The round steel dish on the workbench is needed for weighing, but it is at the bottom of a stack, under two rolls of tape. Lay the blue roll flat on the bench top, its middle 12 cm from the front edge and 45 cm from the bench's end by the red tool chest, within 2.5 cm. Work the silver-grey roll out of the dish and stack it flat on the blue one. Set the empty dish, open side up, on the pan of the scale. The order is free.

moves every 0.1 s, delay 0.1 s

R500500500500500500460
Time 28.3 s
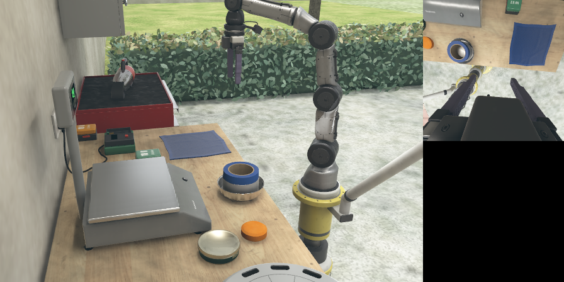C523 R520584575500600500477500597080e583542547

R501504494
R502510486
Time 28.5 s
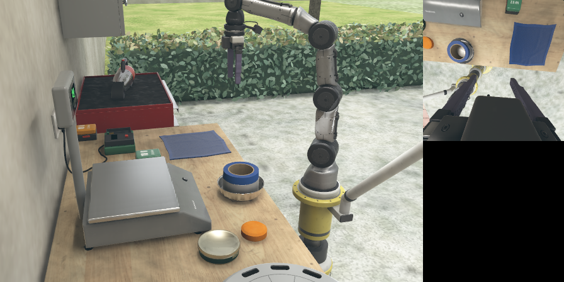C523 R520584575500600500477500597063e584542546

R503518475
R503525464
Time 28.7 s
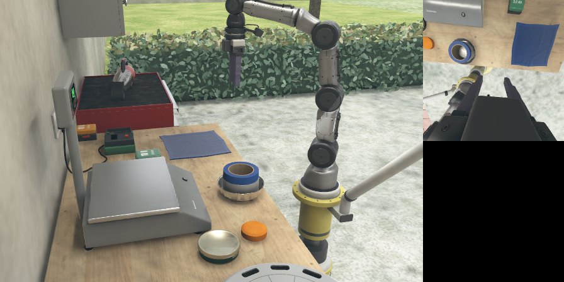C523 R520588569500600500477500597040e587542544

R504528458
R505529457
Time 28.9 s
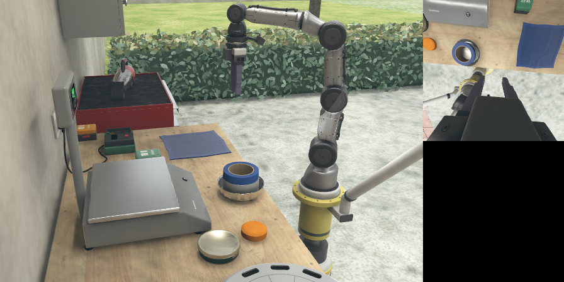C523 R521594560500600500477500597040e591542543

R505529456
R504530456
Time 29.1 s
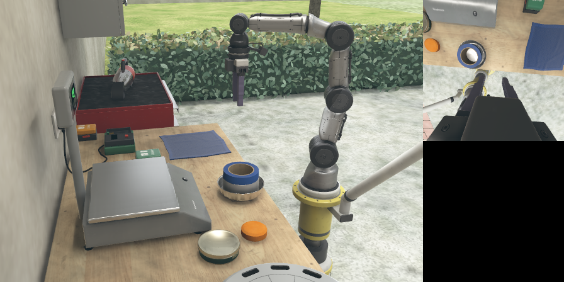C523 R522601551500600501477499597040e595542542

R504530457
R505529457
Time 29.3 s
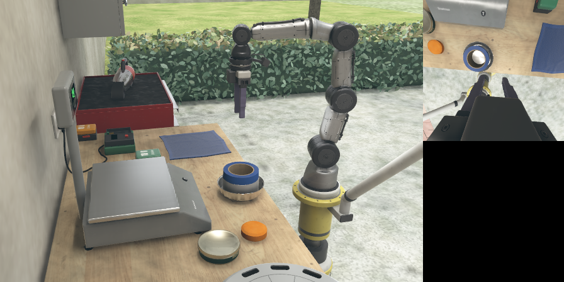C523 R523608541500600501477499597040e596543543

R505529457
R505530457
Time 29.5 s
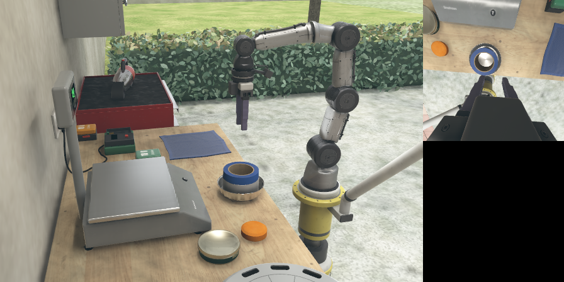C523 R525614532500600501477499597040e596543543

R504532460
R503536465
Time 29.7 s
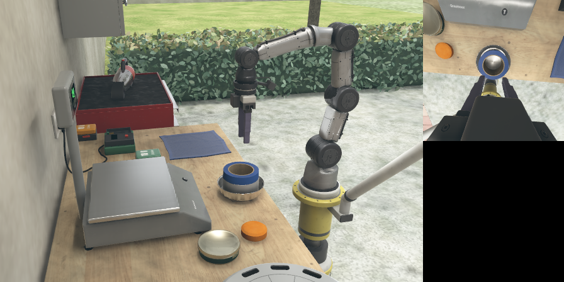C523 R526621523500600501477499597040e594543543

R502536475
R501534486
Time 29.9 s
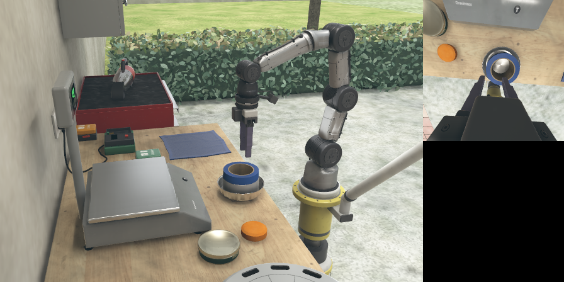C523 R526629517500600501477499597040e591544542

R500527494
R500517498
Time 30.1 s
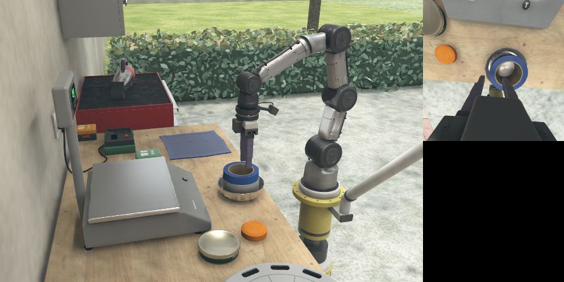C523 R526636515500600500477500597040e588544541

R500509500
hold
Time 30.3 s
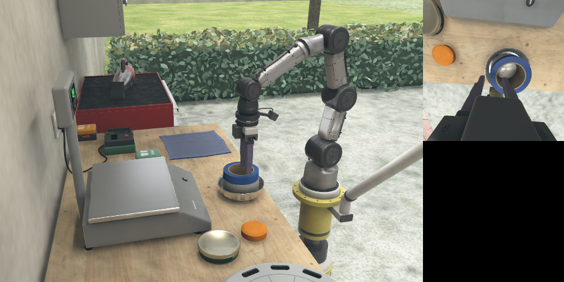C523 R526638515500600500477500597040e587544541

hold
hold
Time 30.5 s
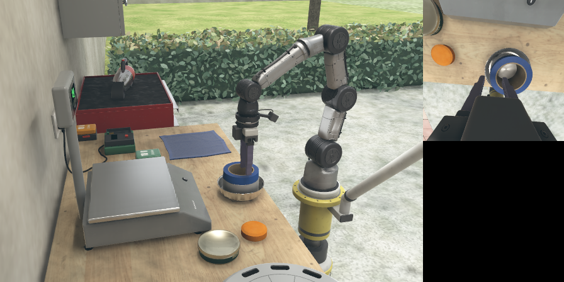C523 R526638515500600500477500597040e587544541

hold
R500506500
R500513500
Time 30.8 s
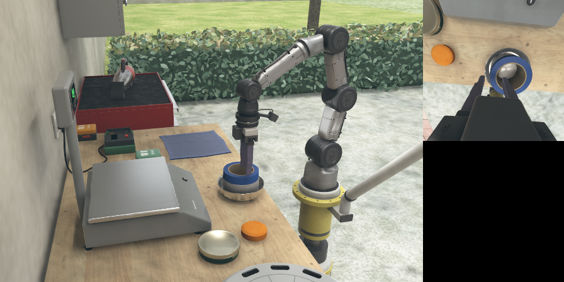C523 R526639515500600500477500597040e587544541

R500517500
R500517500
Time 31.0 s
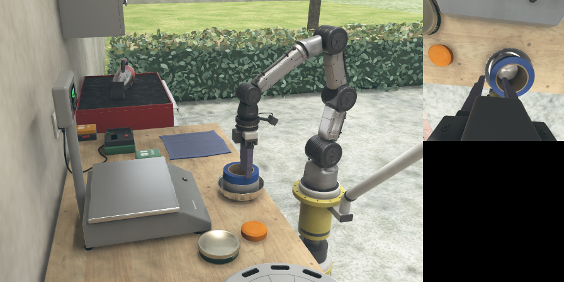C523 R526642515500600500477500597040e585545540

R500514500
R500509500
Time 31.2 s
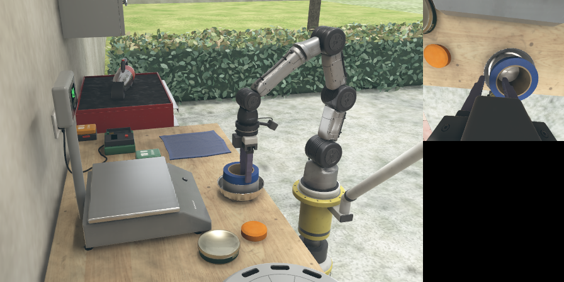C523 R526646515500600500477500597040e584545539

R500504500
hold
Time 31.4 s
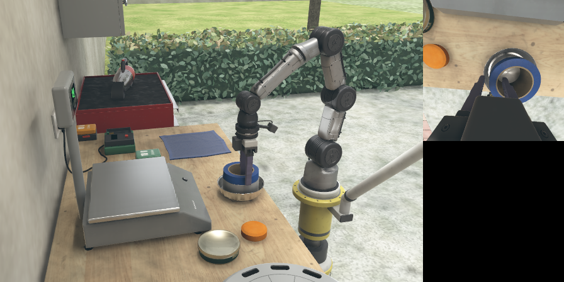C523 R526647515500600500477500597040e583545539

hold
R500500500500500500460
hold
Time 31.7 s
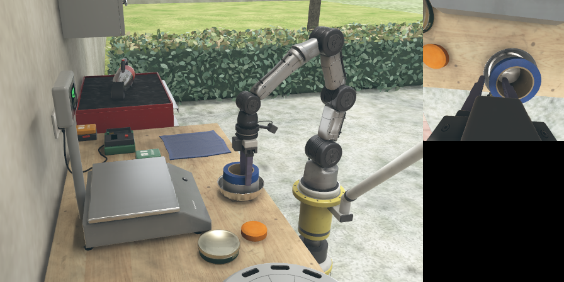C523 R526647515500600500477500597040e583545539

hold
hold
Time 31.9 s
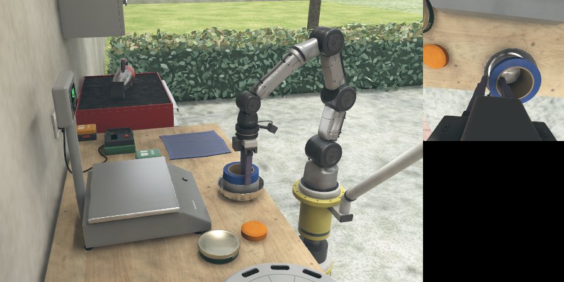C523 R526647515500600500477500597018e583545539

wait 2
R500498500
R500490500
